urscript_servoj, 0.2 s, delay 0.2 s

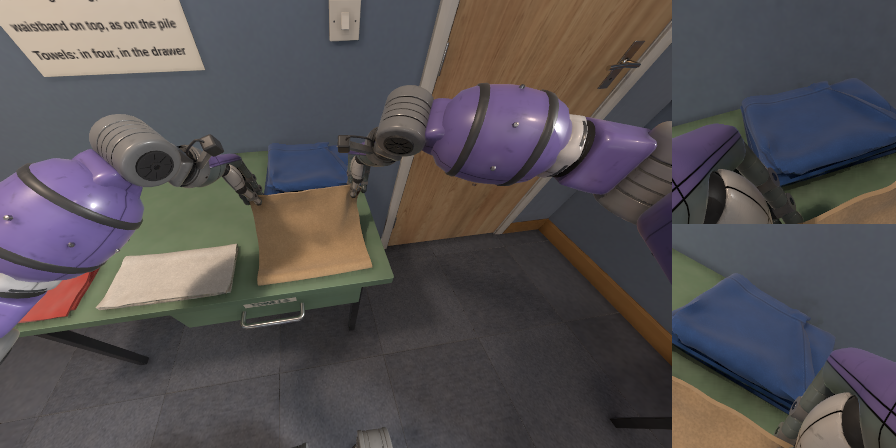R joints 113 45 -85 108 55 -69 70, 573 -110 910, -3 14 -99, 100 0 -3, 0, tips 15 38 126, 19 51 126, 4 49 126, -12 47 122. L joints 81 42 -44 109 52 -74 58, 571 103 918, -2 -41 -91, -100 0 3, 0, tips 15 -37 126, 21 -52 126, 5 -51 127, -13 -47 122. Torso joints 369. Base. Head -9 49. Camera 182 -12 1245, 65 -10 -75, -15 -99 0
servoj([1.9754, 0.7935, -1.4888, 1.8878, 0.9625, -1.2080, 1.2286]) # right
rq_move(255) # right
set_thumb([0.015, 0.038, 0.126]) # right
set_index([0.019, 0.051, 0.126]) # right
set_middle([0.004, 0.049, 0.126]) # right
set_ring([-0.012, 0.047, 0.122]) # right
servoj([1.4113, 0.7314, -0.7667, 1.9035, 0.9051, -1.2937, 1.0084]) # left
rq_move(255) # left
set_thumb([0.015, -0.037, 0.126]) # left
set_index([0.021, -0.052, 0.126]) # left
set_middle([0.005, -0.051, 0.127]) # left
set_ring([-0.013, -0.047, 0.122]) # left
set_torso([0.369])
set_base([0.000, 0.000, 0.0000])
set_head([-0.1516, 0.8507])

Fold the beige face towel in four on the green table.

servoj([1.9520, 0.7556, -1.4897, 1.7951, 0.9348, -1.1591, 1.1885]) # right
set_thumb([0.017, 0.062, 0.117]) # right
set_index([0.019, 0.039, 0.121]) # right
set_middle([0.005, 0.043, 0.123]) # right
servoj([1.4169, 0.6923, -0.7766, 1.8044, 0.8842, -1.2345, 0.9492]) # left
set_thumb([0.017, -0.060, 0.117]) # left
set_index([0.020, -0.041, 0.121]) # left
set_middle([0.005, -0.042, 0.122]) # left
set_head([-0.1526, 0.8507])
